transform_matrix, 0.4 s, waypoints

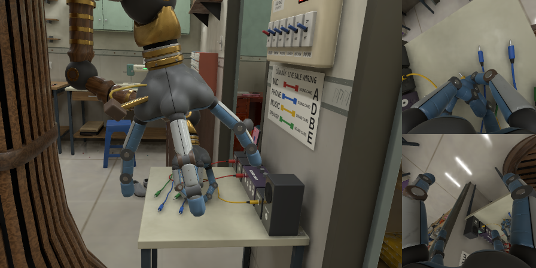R 398 -459 1048, 25 0 -97, 1 100 0, 195, tips 0 -110 179, 109 0 179, 0 109 179, -109 0 179. L 447 -76 789, 8 -50 -86, -94 -33 11, 2, tips 0 -1 166, -27 0 110, -1 -22 167, 15 0 140. Base. Camera 356 -945 1248, 11 96 -26, 99 -10 4
right matrix: -0.967 0.006 0.253 0.398 0.007 1.000 0.002 -0.459 -0.253 0.003 -0.967 1.048; gripper: 0.195; thumb: 0.000 -0.110 0.179; index: 0.109 0.000 0.179; middle: 0.000 0.109 0.179; ring: -0.109 0.000 0.179
left matrix: 0.335 -0.939 0.075 0.447 -0.801 -0.326 -0.501 -0.076 0.495 0.108 -0.862 0.789; gripper: 0.002; thumb: 0.000 -0.001 0.166; index: -0.027 0.000 0.110; middle: -0.001 -0.022 0.167; ring: 0.015 0.000 0.140
base: 0.000 0.000 0.000

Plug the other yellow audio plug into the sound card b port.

right matrix: -0.967 0.006 0.253 0.398 0.007 1.000 0.001 -0.459 -0.253 0.003 -0.967 1.048
left matrix: 0.354 -0.931 0.092 0.452 -0.795 -0.351 -0.494 -0.090 0.492 0.102 -0.864 0.803; gripper: 0.000; thumb: 0.000 -0.017 0.151; index: -0.026 0.000 0.114; middle: 0.000 -0.003 0.154; ring: 0.022 0.000 0.128
